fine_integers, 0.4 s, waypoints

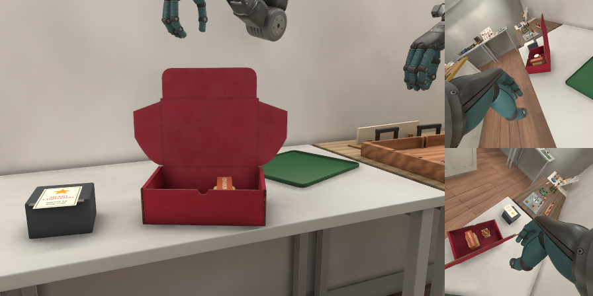R 358 -61 1211, -24 -9 -97, 91 33 -26, 40, tips 15 19 124, 21 74 125, 4 75 125, -12 75 122. L -122 144 1085, 5 -9 -99, -95 -31 -2, 30, tips 15 -25 124, 21 -69 126, 4 -69 125, -12 -70 122. Base. Camera 478 935 1145, -19 -96 -22, -98 19 -1
35792,-6130,121134,-17052,-24388,3228,4005,1527,1942,12392,2097,7431,12495,406,7463,12492,-1245,7518,12179,-12227,14409,108496,25006,-18241,1521,2983,1496,-2450,12435,2084,-6931,12567,414,-6936,12539,-1244,-6991,12160,0,0,0

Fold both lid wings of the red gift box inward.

35798,-6059,121146,-17046,-24385,3182,4025,1454,1842,12388,2094,7449,12497,402,7488,12494,-1248,7503,12177,-12216,14499,108511,25003,-18247,1496,2949,1506,-2452,12446,2087,-6841,12520,412,-6937,12515,-1246,-6966,12163,10092,1907,2597
